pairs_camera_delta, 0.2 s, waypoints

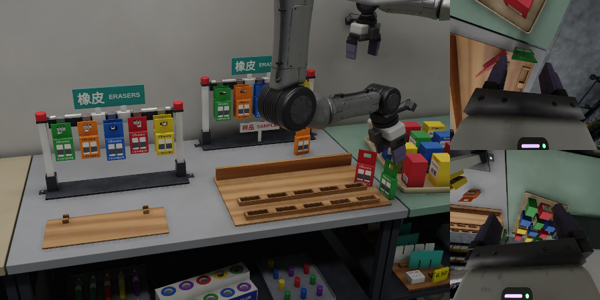R 473 -334 1697, -1 90 43, 85 -22 48, 94. L 459 6 1362, 32 79 52, 37 40 -84, 60. Base. Camera 1583, 0 -90 -43

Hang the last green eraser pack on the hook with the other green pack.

R: position x=+0 y=+0 z=+0 rotation rx=+0.1 ry=+0.0 rz=+0.0 | L: position x=+0 y=+13 z=+6 | base forward=+0 left=+0 turn_left=+0.0
